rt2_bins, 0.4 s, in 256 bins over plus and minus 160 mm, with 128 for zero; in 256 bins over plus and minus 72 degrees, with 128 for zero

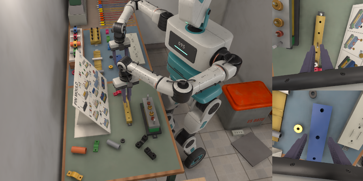R 296 -382 54, 0 0 -100, -97 24 0, 66. L 469 -43 94, 0 0 -100, 98 -18 0, 16. Base. Camera 933 717 1110, -39 -56 -73, -82 57 0

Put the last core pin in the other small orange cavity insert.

0 128 128 128 128 128 128 124 128 128 114 128 128 128 224 128 128 128
